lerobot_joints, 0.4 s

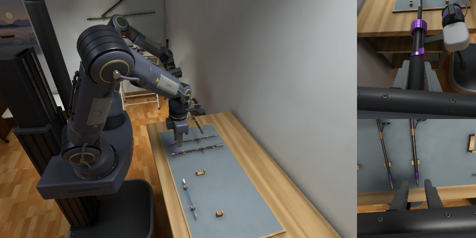R joints -10 26 16 115 -32 53 38, 378 -100 89, 0 0 -100, 16 -99 0, 28. L joints 71 33 41 95 12 64 52, 424 348 90, 23 -74 -63, -97 -15 -18, 24. Torso joints 454. Base. Camera 303 -698 636, 10 80 -59, 99 -11 1
{"right_j1.pos": -9.7, "right_j2.pos": 25.8, "right_j3.pos": 15.7, "right_j4.pos": 115.3, "right_j5.pos": -32.0, "right_j6.pos": 53.0, "right_j7.pos": 37.6, "right_grip.pos": 25, "left_j1.pos": 71.4, "left_j2.pos": 33.3, "left_j3.pos": 41.3, "left_j4.pos": 94.8, "left_j5.pos": 11.5, "left_j6.pos": 64.2, "left_j7.pos": 51.7, "left_grip.pos": 21, "t1.pos": 454.1, "forward.pos": 0.0, "left.pos": 0.0, "turn_left.pos": 0.0}

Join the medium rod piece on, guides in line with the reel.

{"right_j1.pos": -8.4, "right_j2.pos": 33.4, "right_j3.pos": 13.3, "right_j4.pos": 117.8, "right_j5.pos": -38.9, "right_j6.pos": 43.8, "right_j7.pos": 42.6, "right_grip.pos": 25, "left_j1.pos": 71.5, "left_j2.pos": 33.5, "left_j3.pos": 41.3, "left_j4.pos": 94.7, "left_j5.pos": 11.6, "left_j6.pos": 64.5, "left_j7.pos": 51.7, "left_grip.pos": 0, "t1.pos": 454.5, "forward.pos": 0.0, "left.pos": 0.0, "turn_left.pos": 0.0}
